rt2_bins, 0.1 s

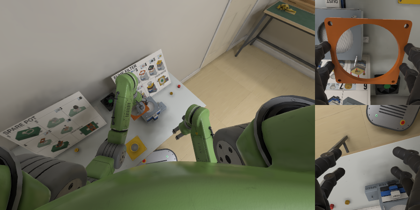R 234 -192 178, 0 0 -100, -26 97 0, 79, tips 18 -48 147, 18 47 146, -18 48 147, -18 -48 147. L 427 65 195, 0 0 -100, -50 87 0, 113, tips 18 65 148, 18 -65 147, -18 -65 147, -18 64 147. Base. Camera 95 -14 857, 44 -7 -90, -17 -99 0

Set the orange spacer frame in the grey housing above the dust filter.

0 128 128 128 128 128 128 94 128 128 128 128 128 128 128 128 128 128 128 128 128 128 128 128 128 128 56 128 128 128 128 128 128 128 128 128 128 128 128 136 115 128
